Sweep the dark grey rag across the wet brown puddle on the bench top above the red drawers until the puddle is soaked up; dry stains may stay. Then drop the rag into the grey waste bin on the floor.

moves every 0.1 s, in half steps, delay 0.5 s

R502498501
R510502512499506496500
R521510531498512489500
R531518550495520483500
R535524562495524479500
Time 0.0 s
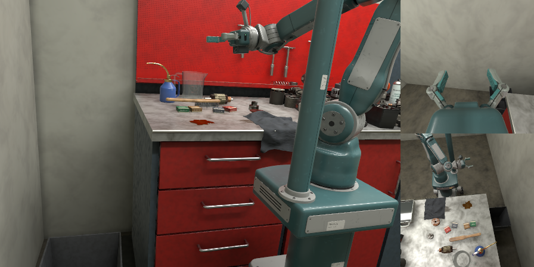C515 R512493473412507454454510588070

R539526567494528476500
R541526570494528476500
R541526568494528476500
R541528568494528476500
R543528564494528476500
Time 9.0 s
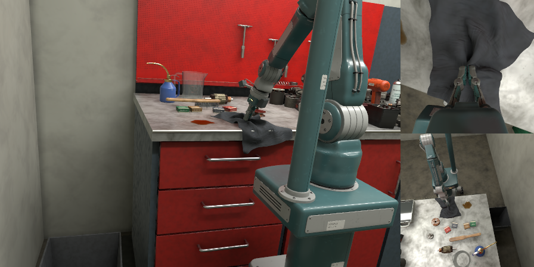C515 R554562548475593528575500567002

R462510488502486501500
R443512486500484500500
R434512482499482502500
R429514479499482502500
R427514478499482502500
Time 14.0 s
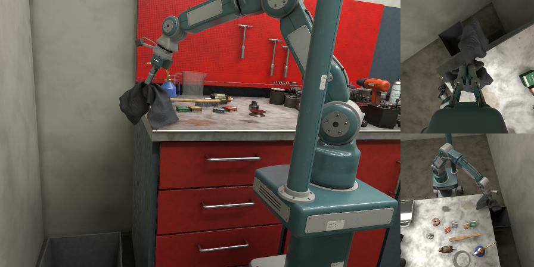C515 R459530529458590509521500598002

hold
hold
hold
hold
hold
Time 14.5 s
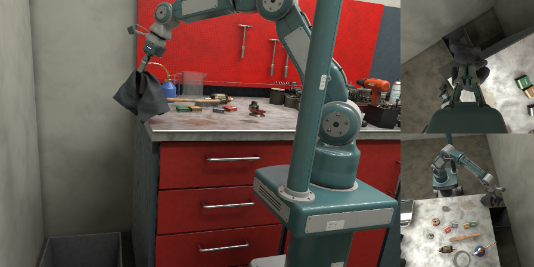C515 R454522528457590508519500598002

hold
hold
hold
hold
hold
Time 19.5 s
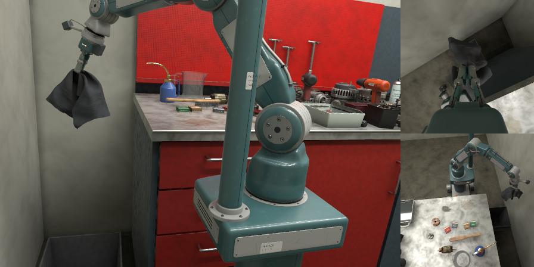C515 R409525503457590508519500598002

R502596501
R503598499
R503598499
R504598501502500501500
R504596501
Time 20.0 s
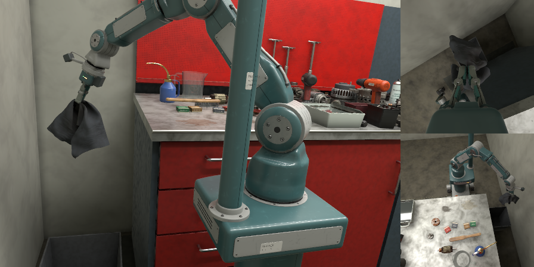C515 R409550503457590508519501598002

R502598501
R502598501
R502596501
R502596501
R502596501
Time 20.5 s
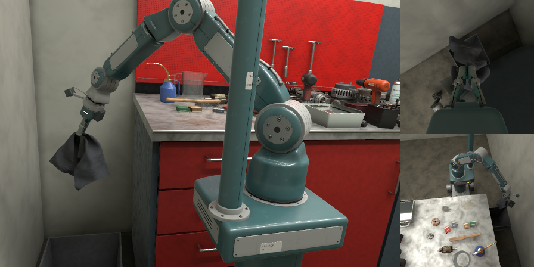C515 R409578504457590508519500598002

R502598501500502500500
R501596503
R502596501
R502594501
R502584501501500503500
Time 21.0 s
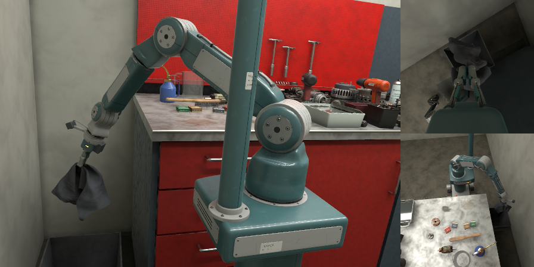C515 R408606504457590508519500598002

R502564501
R502544501
R503520499
hold
hold
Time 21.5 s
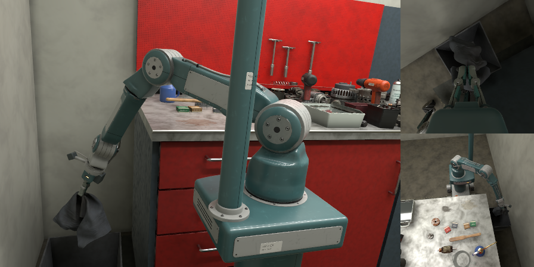C515 R408633505457590509520500598002

hold
hold
hold
R503494499
hold
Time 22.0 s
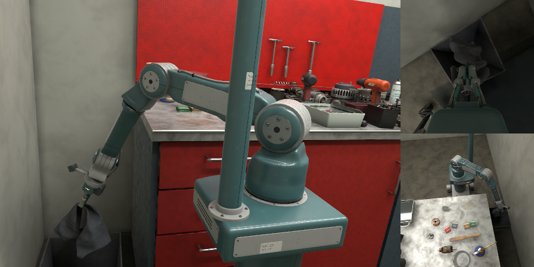C515 R408642505457590509520500598002

hold
hold
hold
hold
R503496499500500500540
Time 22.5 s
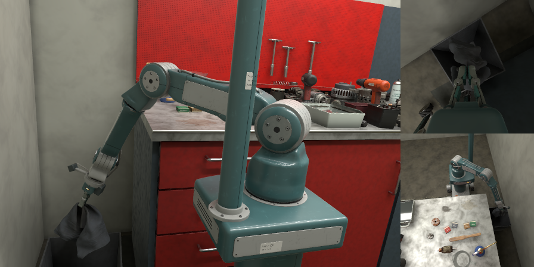C515 R408642505457590509520500598002

R503496499500500500540
R503496499500500500540
R503496499500500500540
R503496499500500500536
hold
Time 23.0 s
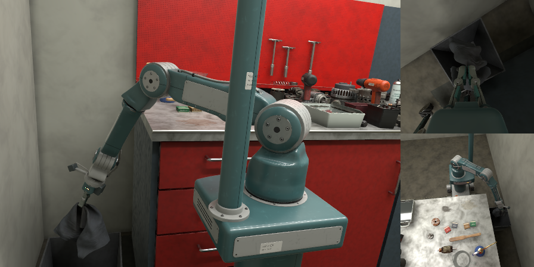C515 R408642505457590509520500598003

hold
hold
R503494499
R508476496
R512454496
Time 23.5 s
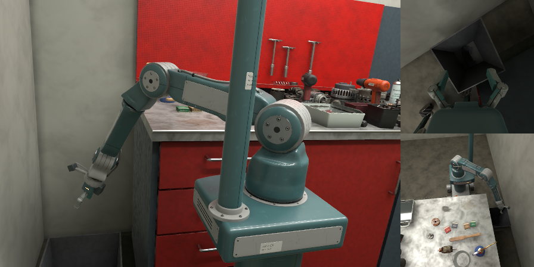C515 R408642505457590509520500598070

R517430495
R521414495
R523406496
R523412496
R518430496
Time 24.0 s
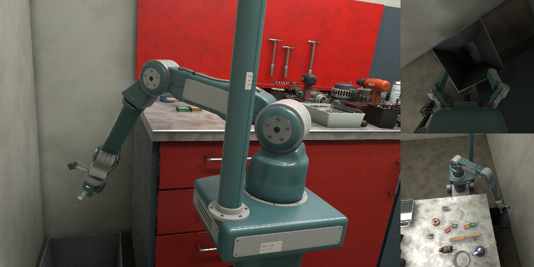C515 R409639505457590509520500598070

R512452496
R508474496
hold
hold
hold
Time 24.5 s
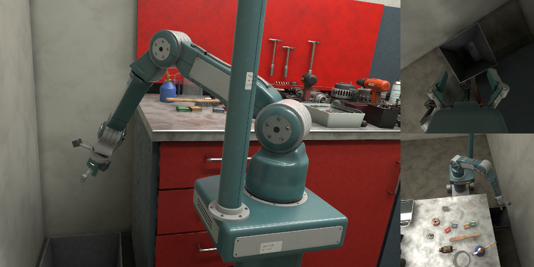C515 R413617504457590509520500598070

hold
hold
hold
hold
hold
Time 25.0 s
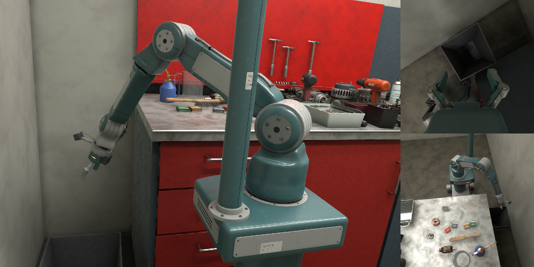C515 R414613504457590509520500598070

hold
hold
hold
hold
hold
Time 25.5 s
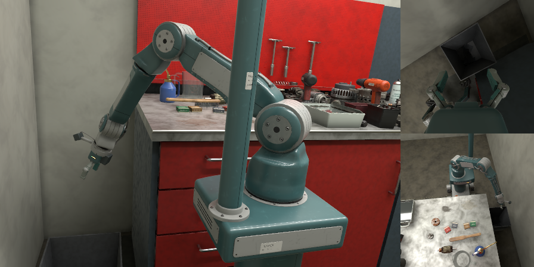C515 R414613504457590509520500598070

hold
hold
hold
hold
hold
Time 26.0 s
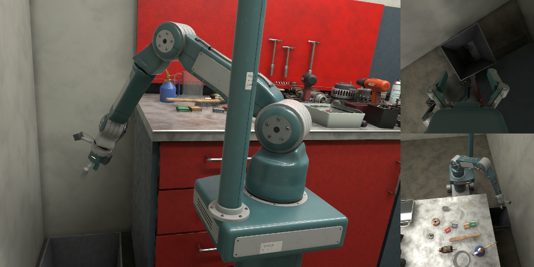C515 R414613504457590509520500598070

hold
hold
hold
hold
hold
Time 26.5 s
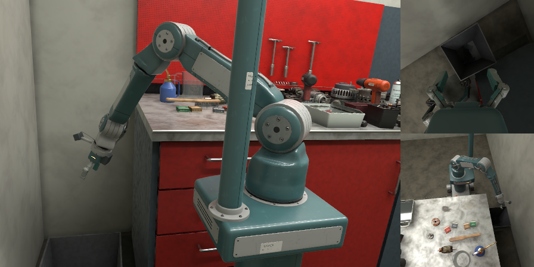C515 R414613504457590509520500598070

done
